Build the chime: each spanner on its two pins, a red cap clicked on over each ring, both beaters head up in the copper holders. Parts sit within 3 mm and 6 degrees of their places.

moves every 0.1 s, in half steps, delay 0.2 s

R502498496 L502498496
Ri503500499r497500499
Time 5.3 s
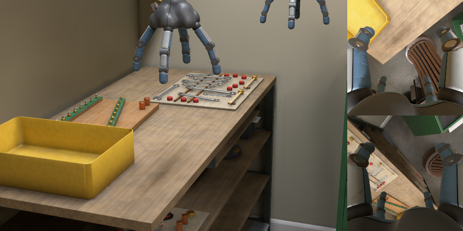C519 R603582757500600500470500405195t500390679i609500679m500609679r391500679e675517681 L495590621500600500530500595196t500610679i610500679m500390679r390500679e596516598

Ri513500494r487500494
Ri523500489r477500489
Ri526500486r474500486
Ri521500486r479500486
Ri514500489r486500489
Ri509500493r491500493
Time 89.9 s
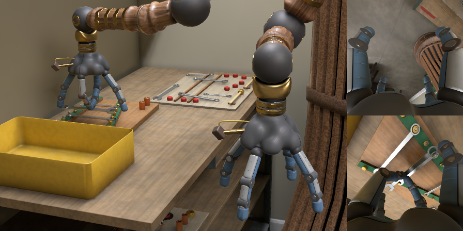C519 R425640703500600496533503594000t500490674i615500677m500506672r384500677e507552643 L541637527500600500421500561196t500610679i610500679m500390679r390500679e569568628

R502500498
hold
hold
hold
hold
hold
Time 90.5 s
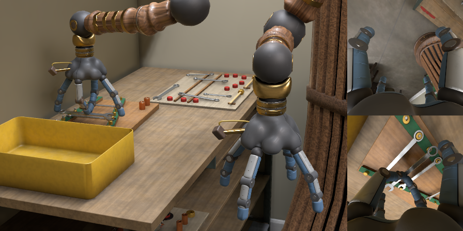C519 R424643701500600496533504594000t500490674i615500677m500506672r384500677e507552643 L541637527500600500421500561196t500610679i610500679m500390679r390500679e569568628

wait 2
R502508502498498500500
R502518502496498502500
R504518502
R504516500
R502514500
R502512500
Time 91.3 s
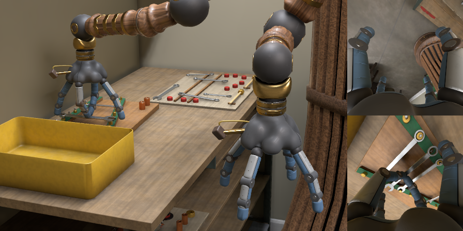C519 R424646701499600494532506594000t500490674i615500677m500506672r384500677e507553645 L541637527500600500421500561196t500610679i610500679m500390679r390500679e569568628

R504506500
hold
hold
R502498500
hold
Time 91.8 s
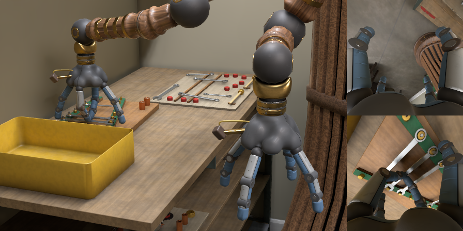C519 R424649701499600494532506594000t500490674i615500677m500506672r384500677e507554646 L541637527500600500421500561196t500610679i610500679m500390679r390500679e569568628

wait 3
Rt500509494i503500499m500486490r498500499
Rt500502498i514500493m500497497r487500493
Rt500492503i521500488m500511504r483500491
Rt500488505m500517507r478500486
Rt500489505i516500489r481500487
Ri513500490r486500490
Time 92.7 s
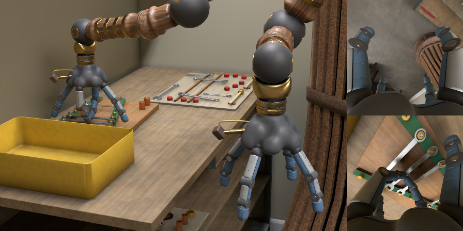C519 R424649702499600494532506594005t500486675i631500669m500510673r371500670e507554646 L541637527500600500421500561196t500610679i610500679m500390679r390500679e569568628

hold
hold
Ri501500499
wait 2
R504476500t500502499m500498499
R512454507t500505498i498500502m500493497r501500501
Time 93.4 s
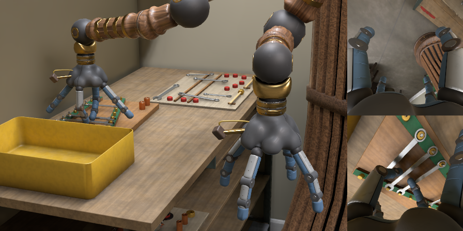C519 R424649702499600494532506594025t500478679i646500658m500522679r355500658e507554646 L541637527500600500421500561196t500610679i610500679m500390679r390500679e569568628

R535456526t500509496i494500505m500487494r505500504
R560470545502502498500t500500501i500500499m500500501r499500499
R575480560t500500501i501500499m499500500r498500498e520516499
R581484564500502500500t500496502i504500496m500506503e520516503
R583488566500504498500t500498501m500504502r498500498
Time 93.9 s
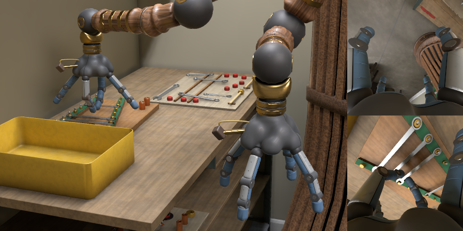C519 R431641707499600495533505594010t500484677i642500661m500514675r358500661e510555644 L541637527500600500421500561196t500610679i610500679m500390679r390500679e569568628

R583490566
R583490566502502498500
R585490567
R585492567502502498500
R585494567502504498500
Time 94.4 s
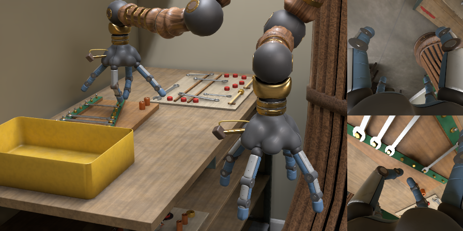C519 R453638725499600496535504594021t500480679i646500657m500520679r354500657e517561646 L541637527500600500421500561196t500610679i610500679m500390679r390500679e569568628

R583496566
R583500566
R585504567502502500500
R585506567
R583506564502504498500
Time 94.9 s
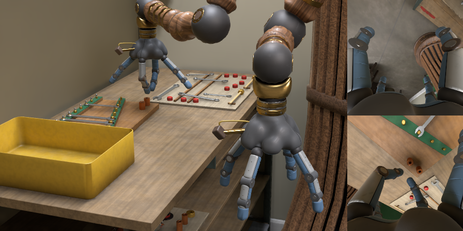C519 R476637744499600497537503593021t500480679i646500657m500520679r354500657e522567653 L541637527500600500421500561196t500610679i610500679m500390679r390500679e569568628

R583508564
R585512567
R583512564502502500500e522528547
R579510562502504500500e524526545
R575510558e524522545
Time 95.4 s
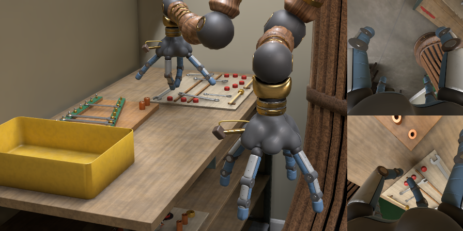C519 R499640763500600499539501592021t500480679i646500657m500520679r354500657e526574664 L541637527500600500421500561196t500610679i610500679m500390679r390500679e568568627

R564514547502502500500
R548518535
R527518519
R515516511
hold
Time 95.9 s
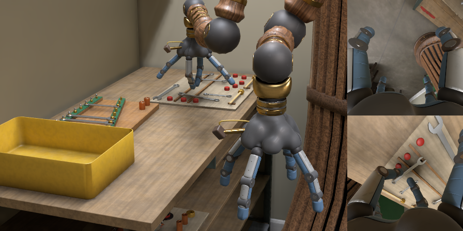C519 R516644777500600499541501591021t500480679i646500657m500520679r354500657e532580675 L541637528500600500421500561196t500610679i610500679m500390679r390500679e568568627

hold
R502498498
hold
hold
hold
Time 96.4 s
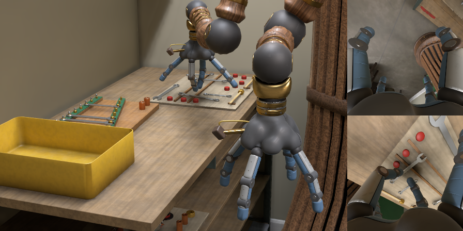C519 R518646779500600500541500591021t500480679i646500657m500520679r354500657e532580676 L541637527500600500421500561196t500610679i610500679m500390679r390500679e568568627

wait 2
R502516504500502498500
R499532510
R502530508500500498500
R502520504500500498500
R502514502
R504508502
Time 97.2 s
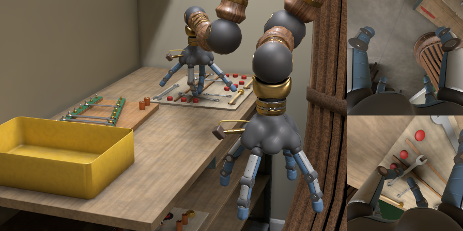C519 R518652780502600499541500591021t500480679i646500657m500520679r354500657e533581678 L541637528500600500421500561196t500610679i610500679m500390679r390500679e568568627

R506504504
R506500506
R506498506
R506498506
R504498504
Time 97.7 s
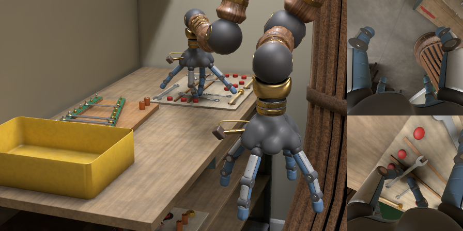C519 R518654782502600500542499591021t500480679i646500657m500520679r354500657e534581679 L541637527500600500421500561196t500610679i610500679m500390679r390500679e568568627

R504498504
R506498504
R506498504
R504496500
R502494496
